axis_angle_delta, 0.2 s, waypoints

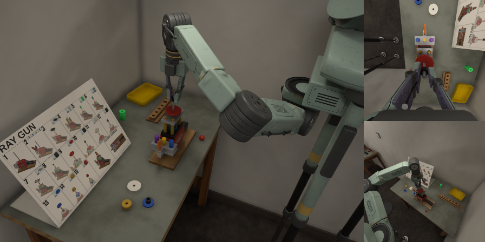R 624 115 1034, 0 0 -100, 100 9 0, 17. Base. Camera 244 870 1571, 33 -72 -61, -89 -45 6

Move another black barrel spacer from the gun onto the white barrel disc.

position: 0.0 0.1 3.8; rotation: 0.45 0.26 -0.86 0.1; gripper: 1.2
base: 0.0 0.0 0.0
